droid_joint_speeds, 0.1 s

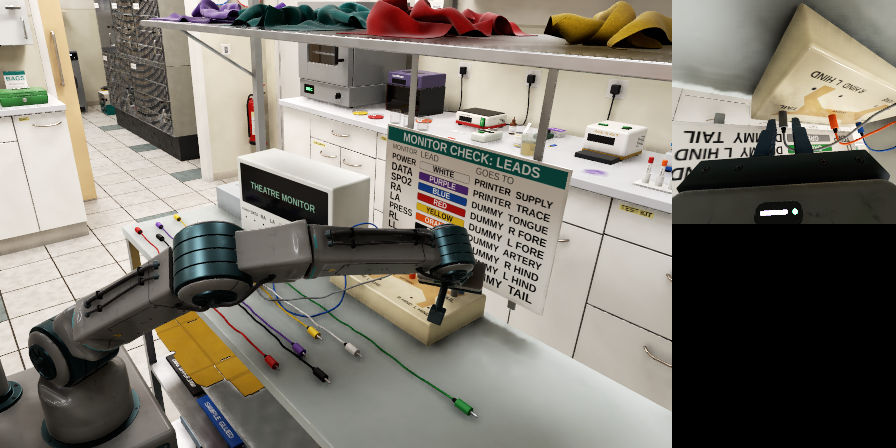R joints 67 51 55 68 3 54 113, 676 -309 943, 62 39 -68, -53 85 0, 22. Torso joints 351. Base. Camera -21 -827 1437, 56 72 -40, 79 -61 1

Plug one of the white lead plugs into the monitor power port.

[0.00, -0.27, -0.16, -0.05, -0.19, 0.65, -0.05, 0.83, 0.000, 0.000, 0.000, 0.00]
